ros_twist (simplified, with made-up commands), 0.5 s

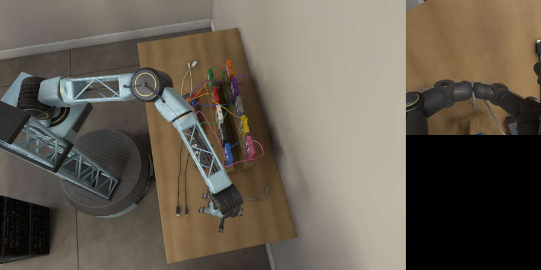R -18 -840 147, 0 -3 -100, -14 99 -3, 0, tips 0 -12 158, 30 95 177, 0 7 161, -30 95 176. Base. Camera -185 -818 1420, 32 14 -94, 39 -92 0

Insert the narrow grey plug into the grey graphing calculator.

twist: {linear: {x: -0.074, y: 0.145, z: -0.006}, angular: {x: 0.02, y: 0.01, z: -0.49}}
gripper: {position: 0.000}
thumb: {thumb_x: 0.000, thumb_y: 0.000, thumb_z: 0.000}
index: {index_x: 0.000, index_y: 0.000, index_z: 0.000}
middle: {middle_x: 0.000, middle_y: 0.000, middle_z: 0.000}
ring: {ring_x: 0.000, ring_y: 0.000, ring_z: 0.000}
cmd_vel: {linear: {x: 0.000, y: 0.000}, angular: {z: 0.000}}
